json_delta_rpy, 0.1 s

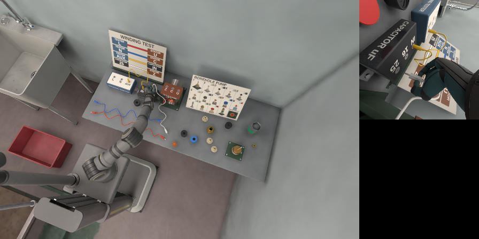R 700 -53 97, 78 -31 -54, 38 93 1, 2, tips 15 28 90, 15 47 91, 5 37 53. Base. Camera 127 -429 1416, 30 9 -95, 34 -94 2

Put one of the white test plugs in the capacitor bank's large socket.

{"arm": {"position": {"x": 0.1, "y": 0.1, "z": -2.7}, "rotation": {"roll": 0.4, "pitch": -1.5, "yaw": 0.0}, "grip": 0.00}}
